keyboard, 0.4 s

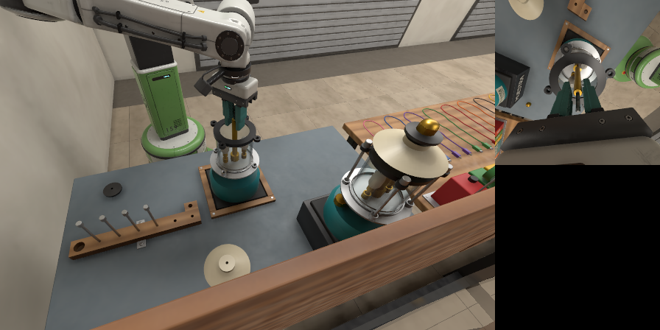R -19 367 476, 0 100 0, -84 0 54, 24. Base. Camera 637, 3 75 67, 100 -4 0

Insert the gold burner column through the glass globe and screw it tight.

> a1 q48
